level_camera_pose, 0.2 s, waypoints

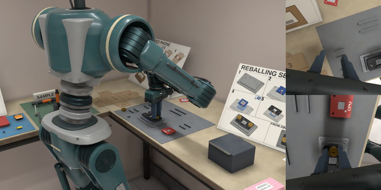R 50 594 1313, 0 100 -2, -63 -2 -78, 23. L 30 523 1544, 19 98 0, 5 -1 -100, 40. Base. Camera 638, -1 35 93, 100 2 0
R512648578500600498437498422023 L508631636519598500505499400040 B500500500

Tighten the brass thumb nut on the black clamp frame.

R512649578500600498431498427018
